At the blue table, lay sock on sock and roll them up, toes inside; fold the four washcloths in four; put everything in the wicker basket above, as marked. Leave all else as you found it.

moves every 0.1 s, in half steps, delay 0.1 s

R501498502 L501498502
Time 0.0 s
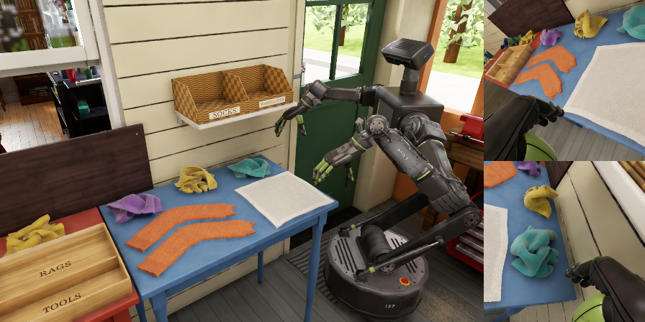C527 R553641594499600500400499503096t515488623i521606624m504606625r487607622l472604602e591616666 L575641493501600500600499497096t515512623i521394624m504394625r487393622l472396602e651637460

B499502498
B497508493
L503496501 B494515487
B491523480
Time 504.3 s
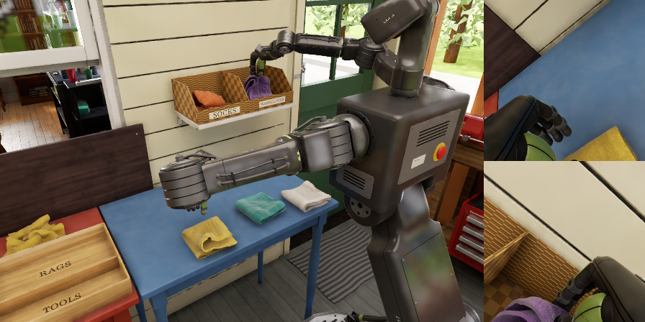C527 R513578599480593530446464577003t509534624i522551626m506553629r487548622l473549609e612549549 L464660481508599489560486421031t515476624i521430626m504430626r488429621l473427610e472582394

R486528523505500504500
R490530521
R490530518502500503500e479518497
R492530514502500503500
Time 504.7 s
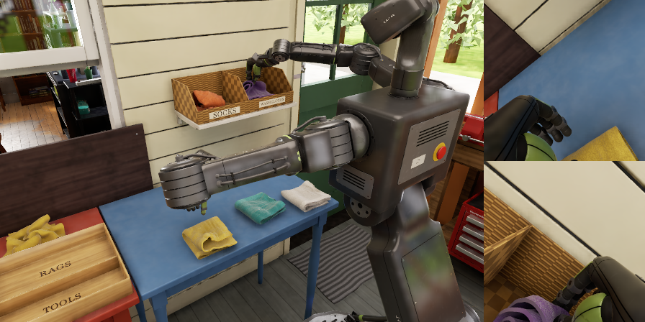C527 R509585604478592532447462576003t509534624i522551626m506553629r487548622l473549609e608554549 L464660481508599489560486421031t515476624i521430626m504430626r488429621l473427610e472582394

R496526509504500502500
R500520507
R500512504
R501508502
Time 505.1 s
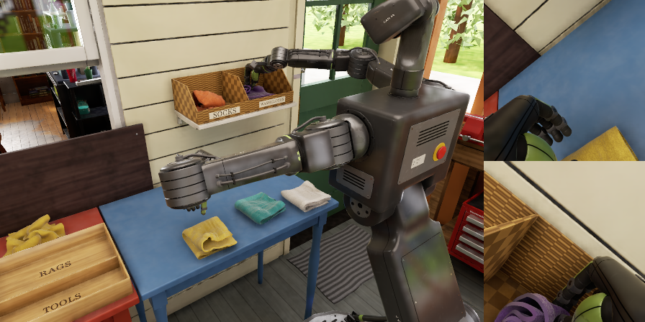C527 R507591607477591533447459575003t509534624i522551626m506554629r487548622l473549609e605558549 L464660481508599489560486421031t515476624i521430626m504430626r488429621l473427610e472582394

hold
hold
hold
R504504500497500499500
R504512500494500499500
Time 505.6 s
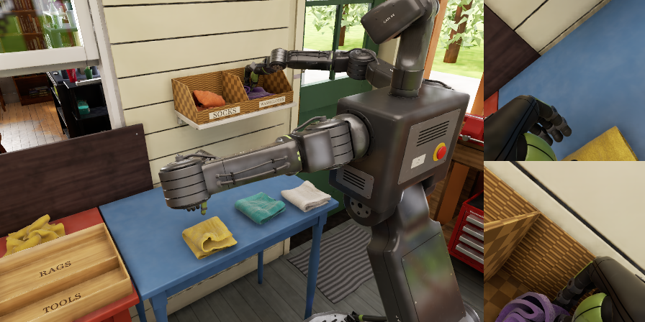C527 R507591607477591533447460575003t509534624i522551626m506554629r487548622l473549609e605558549 L464660481508599489560486421031t515476624i521430626m504430626r488429621l473427610e472582394

R503518498493502497500
R502516499
R501510497499500498500
hold
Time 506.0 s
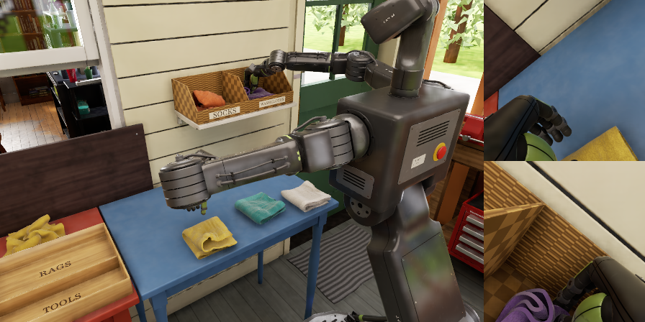C527 R507595607479593530447463577003t509534624i522551626m506554629r487548622l473549609e604560549 L464660481508599489560486421031t515476624i521430626m504430626r488429621l473427610e472582394

hold
hold
R504498500
hold
hold
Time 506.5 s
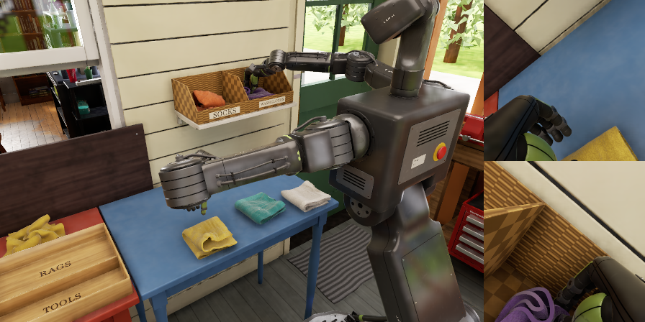C527 R507594607479593530447463576003t509534624i522551626m506554629r487548622l473549609e604560549 L464660481508599489560486421031t515476624i521430626m504430626r488429621l473427610e472582394

hold
R504498500
hold
R503498498
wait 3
R503502498t509532487i498484493m499485492r501500499l500501500
R503504498497500499500t507520493i499494496m499494494r500506500l499505500
R502502499t507502499i501508500m498509499r500512500l499514501
Rt507493501i502514500m498511498r500514500l499516501
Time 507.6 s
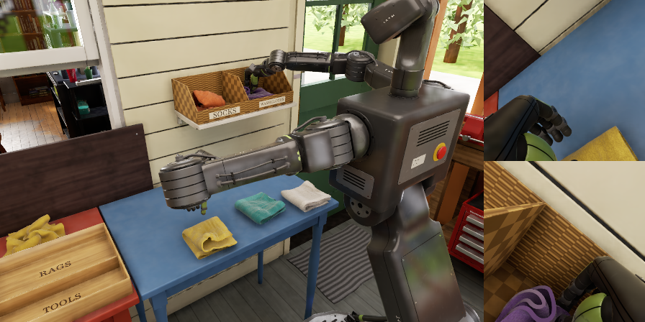C527 R507595607479593529447464577004t508534624i519552626m506555628r487550622l472551609e603560549 L464660481508599489560486421031t515476624i521430626m504430626r488429621l473427610e472582394

R502498496t507491501i500513499m499511498r501510499l500510500
R503496498t505490501i500509499m500506498r500508499l501506499
Rt503492500i500503500m500502499l501504499
Rt502493500i500499500
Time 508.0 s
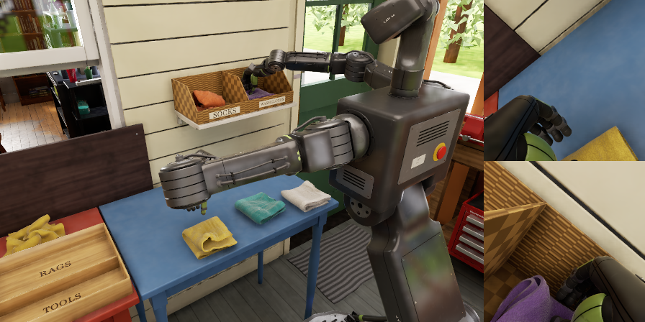C527 R507595607480594529447465577023t515530624i521567625m504567626r488564621l472566610e603560548 L464660481508599489560486421031t515476624i521430626m504430626r488429621l473427610e472582394

Rm500499500
Rt500496501i500499500
hold
Rt499497501
hold
Rt499498501
R503498498t499498501
R503494498
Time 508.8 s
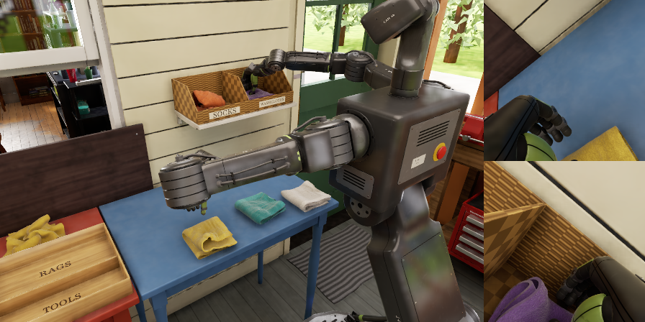C527 R507595607480594529447465577025t516526624i521566625m504567625r487567621l472569609e603560548 L464660480508599489560486421031t515476624i521430626m504430626r488429621l473427610e472582394

R503490498 L503500501
R506482498t499498500 L503504501
R505474497t499499500 L502506499497500499500
R507468496t499500500 L502506499
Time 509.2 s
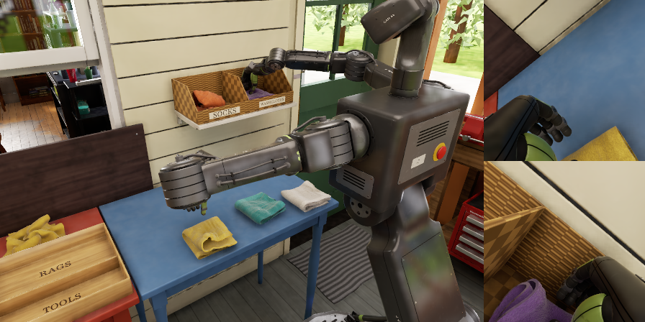C527 R507592606480594529447465577026t515525625i521566625m504567625r487567621l472569609e603559548 L464661481509599489560486421031t515476624i521430626m504430626r488429621l473427610e472582395

R509462492502498499500t500502500 L502508499499502498500
R510454489 L502510499
R512450485500498500500 L503510501
R517442482498496501500 L503510501
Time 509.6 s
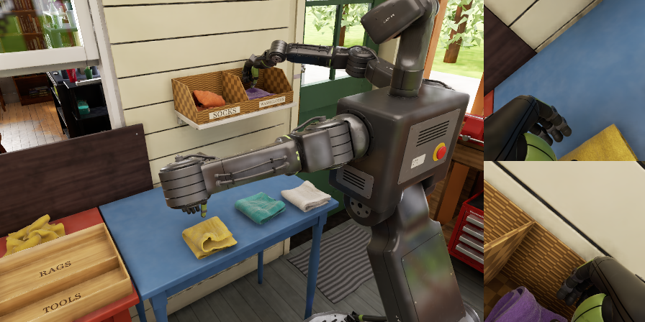C527 R508585605480594529446465576025t515526625i521566625m504567625r487567621l472569609e604556548 L464663481510599488559484421031t515476624i521430626m504430626r488429621l473427610e472583395

R525438479497494499500e521466499 L503510501
R530442473499494498500 L502510499
R536454470499494498500 L502510499
R539464468497490499500 L503508498498500501500
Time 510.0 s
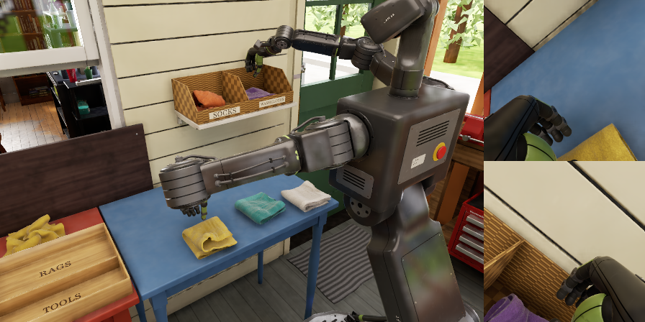C527 R513572600479594528443465574025t515527625i521566625m504567625r487567621l472569609e612547549 L464666481510599488559484421031t515476624i521430626m504430626r488429621l473427610e472584396

R546474468496488498500 L503506501
R555478467496488498500 L503506501
R562480467496488498500 L502506499
R569482468499488498500e569488508 L502504499
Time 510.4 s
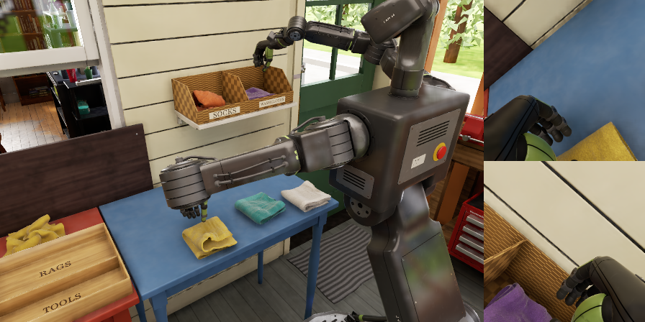C527 R521567594478595524437467570025t515527625i521566625m504567625r487567621l472569609e622546551 L464668481509599487559484421031t515476624i521430626m504430626r488429621l473427610e471585397

R574484467498488497500 L502504499
R575486469496488498500 L504504500
R573488470496488498500 L503504501
R571494474496488498500 L503504501
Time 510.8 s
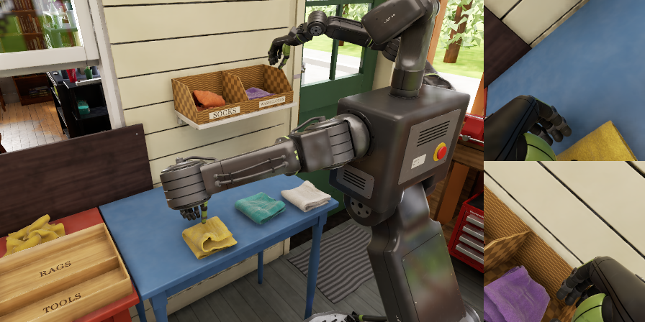C527 R536563587478595521430469565025t515527625i521566625m504567625r487567621l472569609e638544553 L464670481509599487559484421031t515476624i521430626m504430626r488429621l473427610e471585398

R569496475496488498500 L502504499
R569498478497488499500 L502502499
R567498479499490498500 L502502499
R568500480499490498500e562514489 L502502499
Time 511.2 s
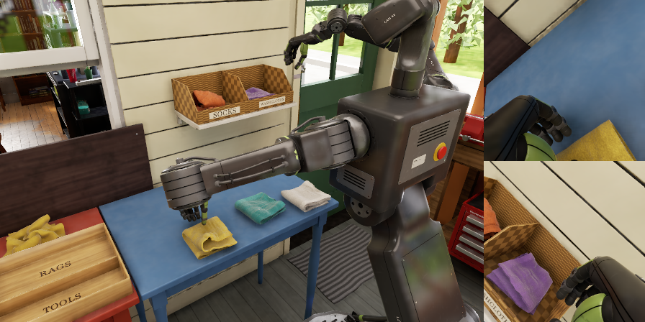C527 R551563581477596518424471559025t515527625i521566625m504567625r487567621l472569609e654547552 L464671481509599487559484421031t515476624i521430626m504430626r488429621l473427610e471586398

R568500480499490498500e561510485 L502504499
R569502482497490499500 L502504499
R569504485497490499500 L502502499
R570506486499490498500 L502502499
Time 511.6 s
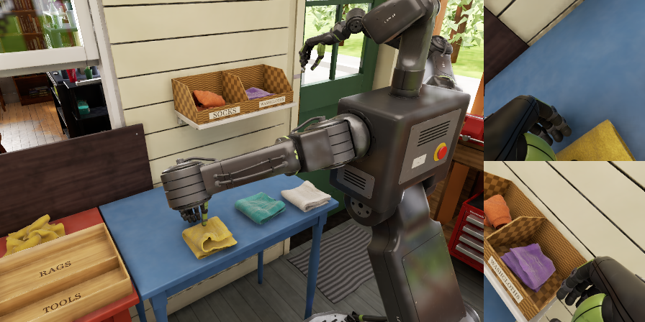C527 R566563577477596516420472553025t515527625i521566625m504567625r487567621l472569609e668551549 L464672481509599487559484421031t515476624i521430626m504430626r488429621l473427610e471586398

R570508486499490498500 L502502499
R571510488499490498500 L502502499
R571512488499490498500 L502502499
R567512490497490499500 L502502499
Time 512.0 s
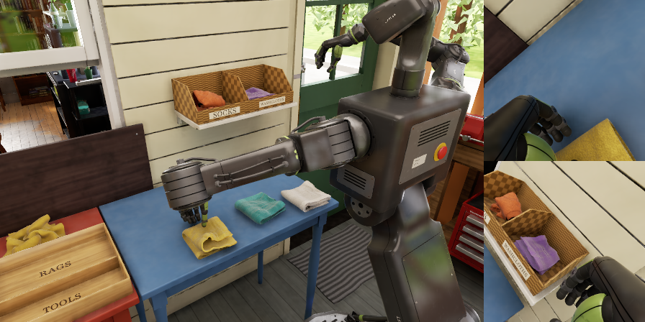C527 R581565575476596514416473547025t515527625i521566625m504567625r487567621l472569609e681557544 L464673481509599487559484421031t515476624i521430626m504430626r488429621l473427610e471587399

R564512492497490499500 L502502499
R561512495499490498500 L502502499
R554514496500492500500
R546512497500494500500 L500500500
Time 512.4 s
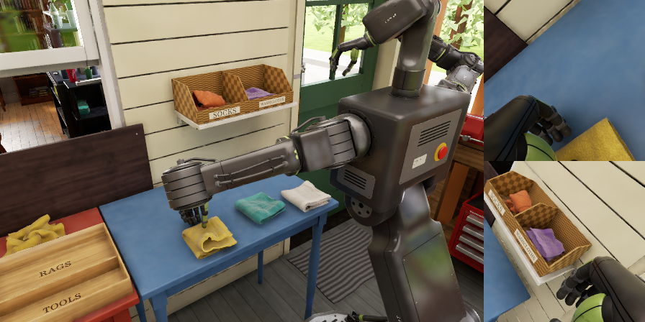C527 R595569573476596511413474541025t515527625i521566625m504567625r487567621l472569609e691563538 L464674481509599487559484421031t515476624i521430626m504430626r488429621l473427610e471587399

R540510496499494498500
R531508497 L502500499
R526506500500498500500
R521504499500498500500
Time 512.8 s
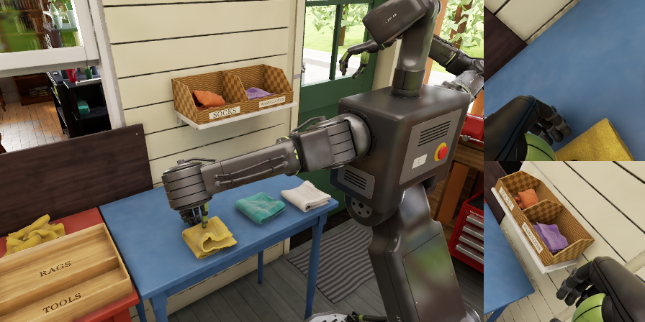C527 R603571573476597510411474537025t515527625i521566625m504567625r487567621l472569609e697567533 L464674481509599487559484421031t515476624i521430626m504430626r488429621l473427610e471587399

R513502499500498500500
R506500498
hold
hold
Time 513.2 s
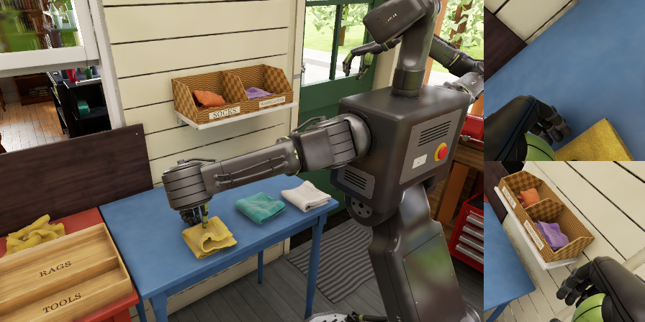C527 R606572573476597510410474536025t515527625i521566625m504567625r487567621l472569609e699568531 L464675481509599487559484421031t515476624i521430626m504430626r488429621l473427610e471587399

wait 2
R500498496 L499500498
hold
L501500497
L501498497
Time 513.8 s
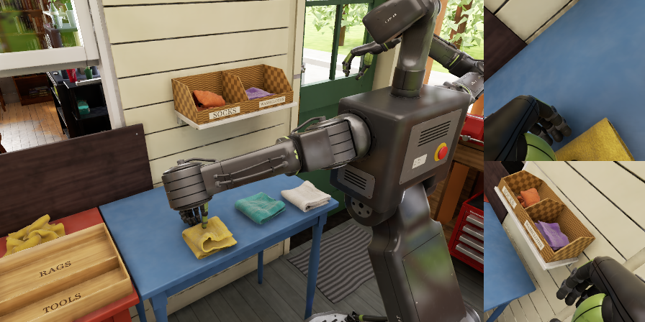C527 R606572573476597510410474536025t515527625i521566625m504567625r487567621l472569609e698568531 L464675481509599487559484421031t515476624i521430626m504430626r488429621l473427610e471587399

Lt500501500
hold
L501500497
hold
L502502499
hold
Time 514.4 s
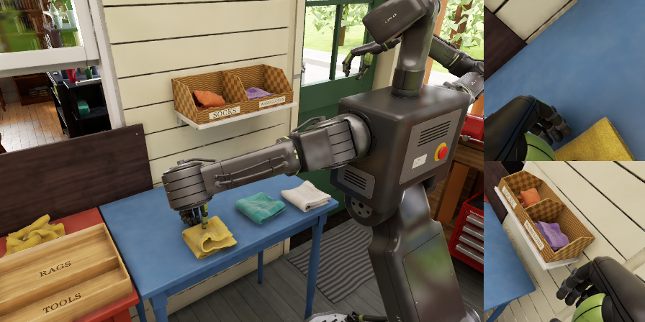C527 R606572573476597510410474536025t515527625i521566625m504567625r487567621l472569609e698568531 L464675481509599487559484421032t515477624i521430626m504430626r488429621l473427610e471587399

L502502499
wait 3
Lt501500500
L499500498
L499502498
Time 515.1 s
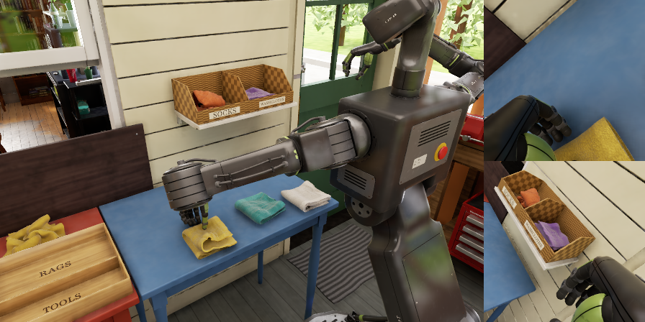C527 R606572573476597510410474536025t515527625i521566625m504567625r487567621l472569609e698568531 L464676481509599487559484421032t515477624i521430626m504430626r488429621l473427610e471588400

hold
L502500499
L502502499
hold
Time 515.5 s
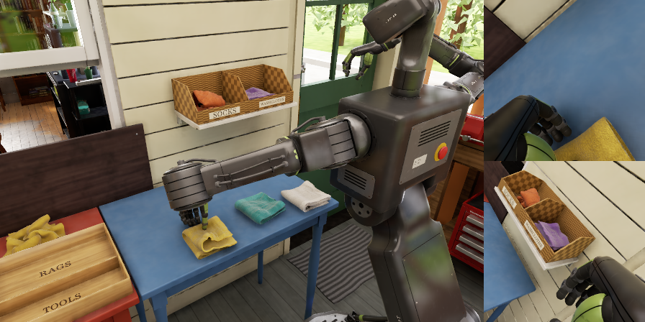C527 R606572573476597510410474536025t515527625i521566625m504567625r487567621l472569609e698568531 L464676481509599487559484421032t515477624i521430626m504430626r488429621l473427610e471588400

hold
hold
L502500496t500495500i500506500m500506500r500504500l500504500
L504500495
L503498493i500506500m500506500r500504500l500505500
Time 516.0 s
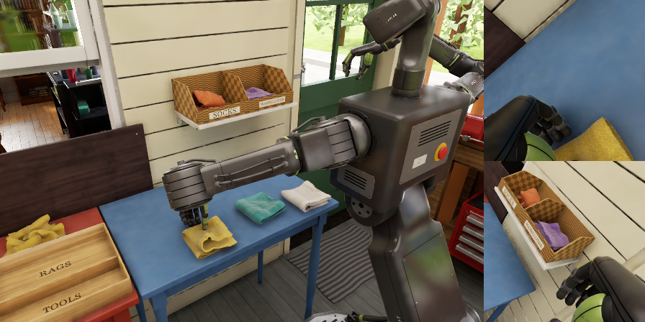C527 R606572573476597510410474536025t515527625i521566625m504567625r487567621l472569609e698568531 L464676481509599487559484421030t515476624i521431626m504431626r488430621l473428610e471588400

L503498493t500496500i500506500m500506500r500504500l500505500
L503500493t500496500i500506500m500506500r500504500l500505500
L505502492t500496500i500506499m500506499r500504500l500506500
L505502492t500495500i500507499m500506499r500504500l500506500
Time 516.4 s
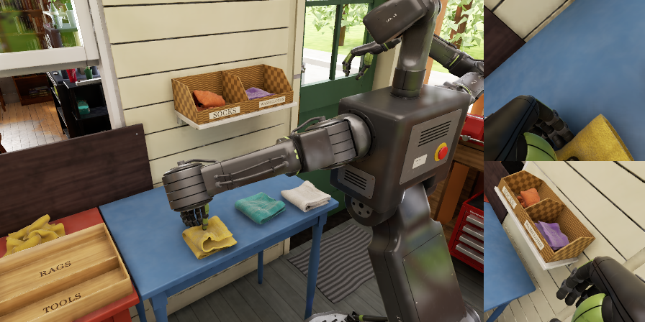C527 R606572573476597510410474536025t515527625i521566625m504567625r487567621l472569609e698568531 L465676480509599487559484421016t515471624i521440626m504440626r488436621l473435610e471588399

R501498497 L505502492t500495500i500506500m500506500r500504500l500506500
L506502494t500495500i500505500m500505500r500504500l500506500
Lt500494500i500506500m500505500r500504500l500506500
Lt500497500i500507499m500506500r500504500l500506500
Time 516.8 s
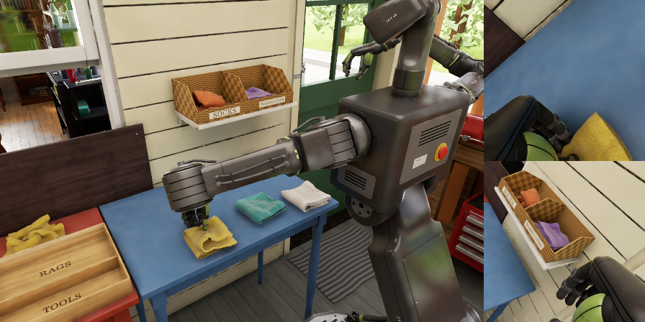C527 R606572573476597510410474536025t515527625i521566625m504567625r487567621l472569609e698568531 L465676479509599487559484421009t515469625i521445626m504445626r488441621l473442610e472587398

Li500508498m500507499r500505500l500506499
Lt499493498i500505498m500503498r500508500l500505499
Lt500480494i499509496m501505497r500508500
Lt502469489i498514494m501507496
